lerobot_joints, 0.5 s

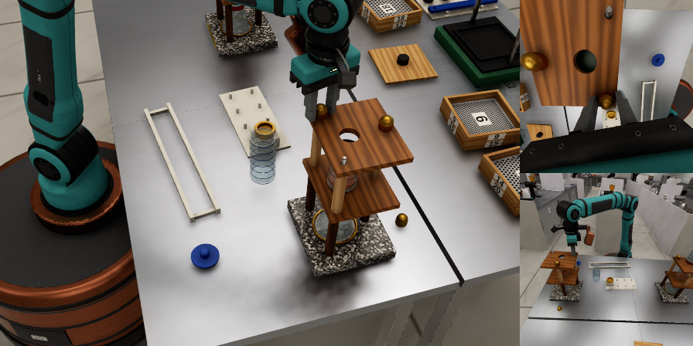R joints 60 8 83 0 89 -144, 402 -592 312, 0 0 -100, -99 11 0, 33. Base. Camera -143 -1150 1008, 39 54 -75, 81 -59 0
{"j1.pos": 60.0, "j2.pos": 8.3, "j3.pos": 82.5, "j4.pos": -0.2, "j5.pos": 89.0, "j6.pos": -143.8, "grip.pos": 30, "forward.pos": 0.0, "left.pos": 0.0, "turn_left.pos": 0.0}

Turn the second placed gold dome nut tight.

{"j1.pos": 60.0, "j2.pos": 8.3, "j3.pos": 82.5, "j4.pos": -0.1, "j5.pos": 89.1, "j6.pos": -144.1, "grip.pos": 11, "forward.pos": 0.0, "left.pos": -0.1, "turn_left.pos": 0.0}
